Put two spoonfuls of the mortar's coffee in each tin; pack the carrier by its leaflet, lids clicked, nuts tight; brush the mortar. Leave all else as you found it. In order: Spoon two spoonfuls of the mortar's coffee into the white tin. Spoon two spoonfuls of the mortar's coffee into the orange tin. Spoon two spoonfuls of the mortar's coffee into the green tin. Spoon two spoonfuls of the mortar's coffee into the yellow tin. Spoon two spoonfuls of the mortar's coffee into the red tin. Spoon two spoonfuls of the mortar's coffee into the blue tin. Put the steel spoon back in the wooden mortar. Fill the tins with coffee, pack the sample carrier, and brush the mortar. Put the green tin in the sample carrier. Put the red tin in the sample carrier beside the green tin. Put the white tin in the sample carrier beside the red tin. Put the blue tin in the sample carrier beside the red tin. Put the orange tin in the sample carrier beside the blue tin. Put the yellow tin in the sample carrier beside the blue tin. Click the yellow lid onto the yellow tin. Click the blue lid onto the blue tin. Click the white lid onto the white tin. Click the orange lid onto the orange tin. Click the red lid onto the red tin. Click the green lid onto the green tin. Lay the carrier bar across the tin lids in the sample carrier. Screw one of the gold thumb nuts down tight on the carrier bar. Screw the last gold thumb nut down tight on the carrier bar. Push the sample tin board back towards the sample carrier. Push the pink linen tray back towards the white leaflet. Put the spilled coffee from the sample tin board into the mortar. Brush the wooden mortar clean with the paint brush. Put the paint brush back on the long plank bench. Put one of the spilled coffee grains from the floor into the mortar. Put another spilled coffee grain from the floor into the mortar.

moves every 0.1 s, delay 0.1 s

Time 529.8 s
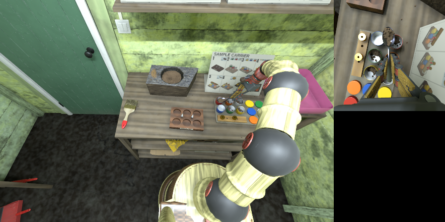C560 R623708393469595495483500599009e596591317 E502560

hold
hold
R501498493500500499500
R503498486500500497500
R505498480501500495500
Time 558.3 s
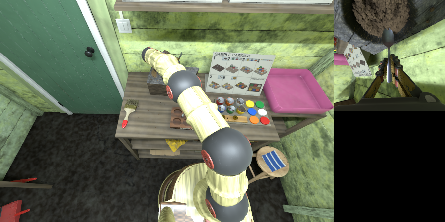C560 R523675446561560551436500577009e519593320 E502560

R508510505487500516500
R513511509483500521500
R513513508482500522500
R508512506484499520500
R503510502488499517500
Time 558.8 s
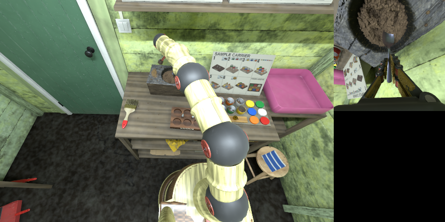C560 R527683450536589529436501577009e528593330 E502560

R498504497493499510500
R495500492497500505500
R496502493495500506500
R500507497491500511500
R506509503487500516500
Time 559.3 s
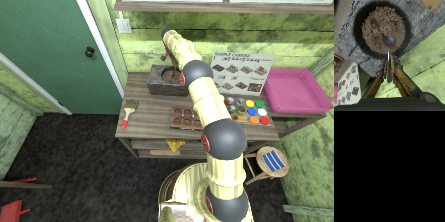C560 R526686449521596517436500577009e533596336 E502560

R509508506486500517500
R509503504488501515500
R508498499491502512500
R507494497492502511500
R508495496492502511500
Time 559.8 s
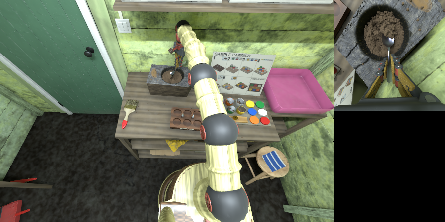C560 R529688450495600496438500578009e542612347 E502560

R513498492492509512500
R517498485491518514500
R517492479491520518500
R513488476491519521500
R509487476491517523500
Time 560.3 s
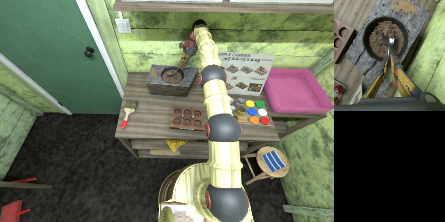C560 R534687445468594487459498591009e552614348 E502560

R506488477492515524500
R504492485494510517500
R503495494
Re501501507
Re500499506
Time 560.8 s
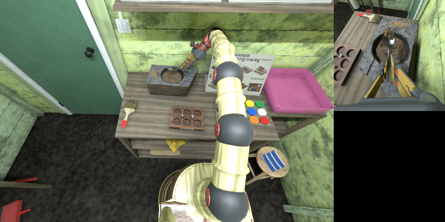C560 R536683439441580487477499597009e564605344 E502560

Re500500505
Re500501505
Re500502505
hold
hold
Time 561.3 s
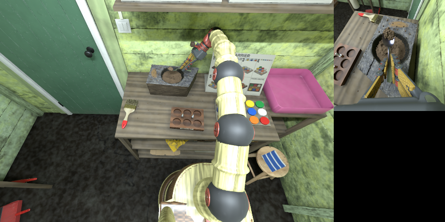C560 R536683438442580487477499597009e564605344 E502560

R503495487499504505500
R505492477498507508500
R508490471499505503500
R508493471500501495500
R506496475501500491500
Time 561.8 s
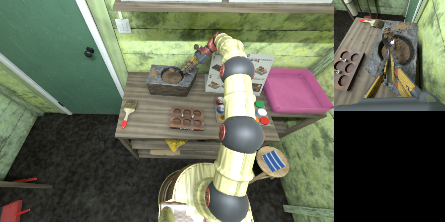C560 R538681428438578490483499599009e565590336 E502560

R504498480500500492500
R503498489
R502498496500499499500
hold
R500497499500500500500
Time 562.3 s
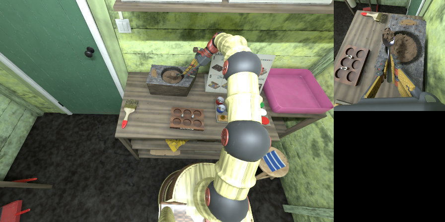C560 R540681423444582491483500599009e564584332 E502560

R500497498
hold
R502498497
R507498496500500499500
R513497495501500497500
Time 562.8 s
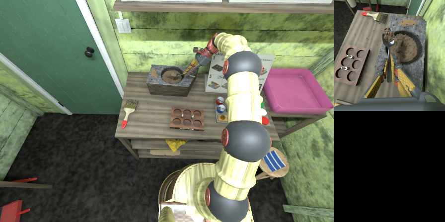C560 R540680423444583491483500599009e564584332 E502560

R520497493501500495500
R521497492501500495500
R517497493501500496500
R511498495500500497500
hold
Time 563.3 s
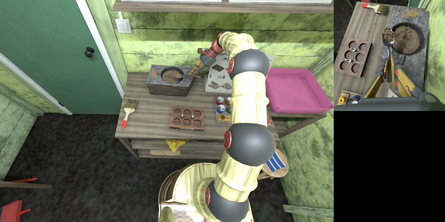C560 R549680420451587492483500599009e566580329 E502560

hold
Re500497507
R500498498
hold
hold
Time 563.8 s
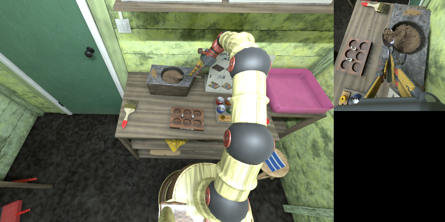C560 R550680420451587492483500599009e566579329 E502560

hold
hold
R502498498
hold
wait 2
R506499498
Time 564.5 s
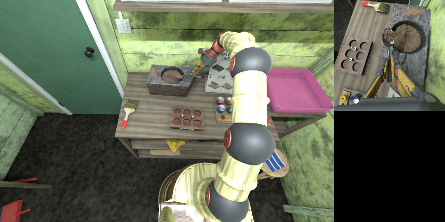C560 R550680419451587492483500599009e567578329 E502560

R515501498500500499500
R530503496501500499500
R543505495501500498500
R554506493501500497500
R560508493500500496500
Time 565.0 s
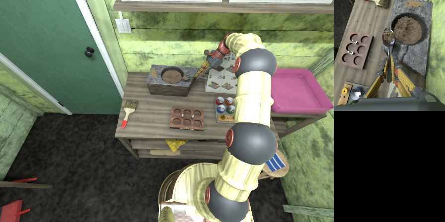C560 R565682418453588492483500599009e575580328 E502560

R562510493500500496500
R562513493501500496500
R561515493501500496500
R560516493501500496500
R559518492501500496500
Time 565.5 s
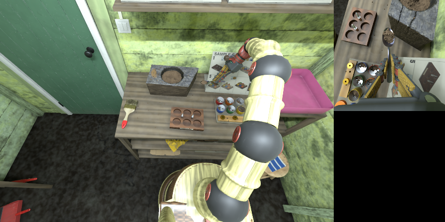C560 R598690414459591493483500599009e590588329 E502560

R559521493501500496500
R558522493501500496500
R556523493500500496500
R550521494501500496500
R542518495501500497500
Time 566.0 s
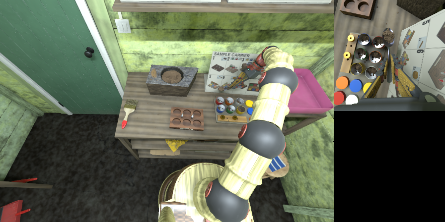C560 R630702411464593494483500599009e604603330 E502560

R529511496501500497500
R517506497
R506501499
hold
hold
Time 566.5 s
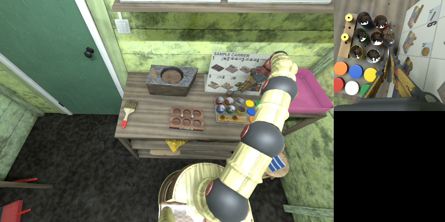C560 R642708410467594495483500599009e608609330 E502560

hold
hold
hold
R498497498
R497497498
